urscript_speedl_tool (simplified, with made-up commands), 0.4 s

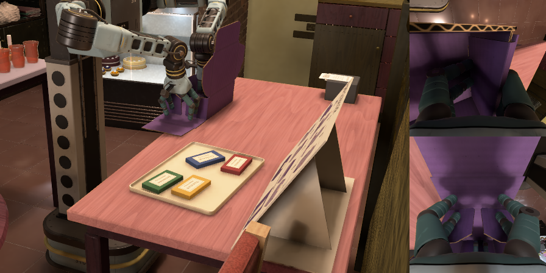R -59 554 1516, 11 96 24, -91 0 42, 68, tips 18 -42 131, 19 42 131, -19 42 132, -19 -42 131. L 44 563 1760, 19 89 41, 38 -45 81, 3, tips 19 6 129, 19 -13 125, -19 -13 125, -19 6 129. Base. Camera 1366, 1 39 92, 100 -3 0

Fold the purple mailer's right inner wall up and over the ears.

right: speedl(in_tool([-0.075, 0.000, 0.022, 0.00, 0.11, -0.01]), a=5)
right: rq_move(42)
right: set_thumb([0.000, -0.026, 0.000])
right: set_index([0.000, 0.027, 0.000])
right: set_middle([0.000, 0.035, -0.003])
right: set_ring([0.000, -0.038, -0.003])
left: speedl(in_tool([0.000, 0.000, 0.000, 0.00, 0.00, 0.00]), a=5)
left: rq_move(255)
left: set_thumb([0.000, 0.000, 0.000])
left: set_index([0.000, 0.000, 0.000])
left: set_middle([0.000, 0.000, 0.000])
left: set_ring([0.000, 0.000, 0.000])
set_base([0.000, 0.000, 0.000])
